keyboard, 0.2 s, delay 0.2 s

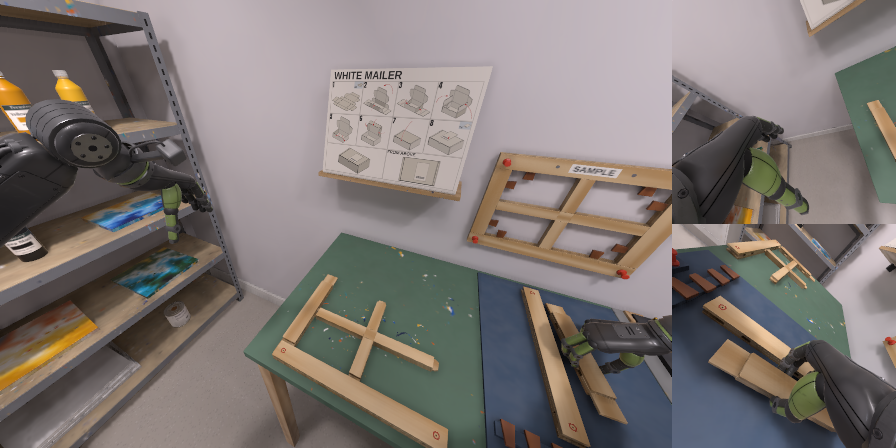R 580 551 259, 0 100 0, -90 0 45, 35, tips 14 21 124, 24 70 125, 6 71 125, -10 40 58, -21 40 53. L -308 252 405, 0 100 1, -5 1 -100, 96, tips 15 12 123, 21 -106 124, 4 -106 125, -13 -107 122, -28 -104 102. Base. Camera 590, 0 54 84, 100 0 0

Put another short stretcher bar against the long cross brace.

R> a14 r23 s3 x15 ring -1 1 0 little 0 1 -1
